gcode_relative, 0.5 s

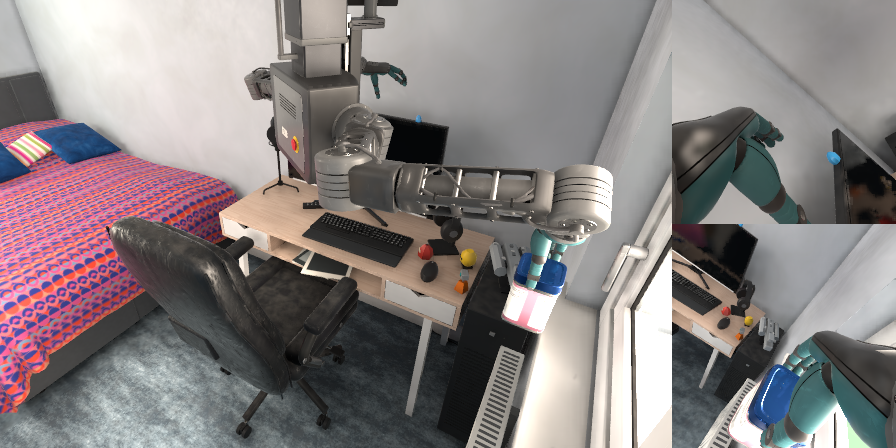R 133 -716 573, -1 2 -100, 82 57 1, 75, tips 14 2 125, 21 93 126, 4 93 125, -13 93 121. L 441 320 605, 54 -13 -83, -64 57 -51, 96, tips 15 12 123, 21 -106 124, 4 -106 125, -13 -107 122. Base. Camera -417 -1079 1023, 34 77 -55, 91 -40 1

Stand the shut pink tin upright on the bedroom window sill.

T1 G91 G1 X0.0 Y0.0 Z0.0 A0.0 B0.0 C0.0 S60.3
M100 (base) 21.0 -29.2 0.0
